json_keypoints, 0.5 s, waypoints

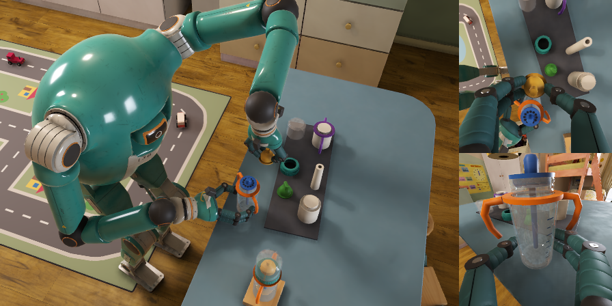R 454 6 839, 63 74 -22, 76 -65 1, 53, tips 0 -35 146, 12 35 147, -12 34 147. L 471 88 971, 0 26 -97, 100 -6 -1, 28, tips 0 21 145, 12 -23 147, -12 -25 147. Base. Camera 784 -602 1893, -34 54 -77, 84 54 0
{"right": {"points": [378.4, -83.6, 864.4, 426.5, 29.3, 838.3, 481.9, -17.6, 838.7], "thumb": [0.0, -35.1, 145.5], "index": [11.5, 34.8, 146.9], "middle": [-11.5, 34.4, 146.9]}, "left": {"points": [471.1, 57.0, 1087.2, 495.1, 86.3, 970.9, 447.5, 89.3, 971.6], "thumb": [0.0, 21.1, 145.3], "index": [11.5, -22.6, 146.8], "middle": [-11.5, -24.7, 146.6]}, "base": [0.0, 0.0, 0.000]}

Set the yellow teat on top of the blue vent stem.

{"right": {"points": [378.4, -83.7, 864.3, 432.2, 24.4, 838.4, 476.2, -12.8, 838.7], "thumb": [0.0, -23.7, 143.4], "index": [11.5, 24.7, 145.4], "middle": [-11.5, 25.3, 145.6]}, "left": {"points": [459.8, -20.7, 1098.2, 477.3, 6.7, 981.5, 444.7, 9.6, 981.9], "thumb": [0.0, 16.5, 144.0], "index": [11.5, -16.5, 145.0], "middle": [-11.5, -20.9, 145.6]}, "base": [0.0, 0.1, 0.000]}
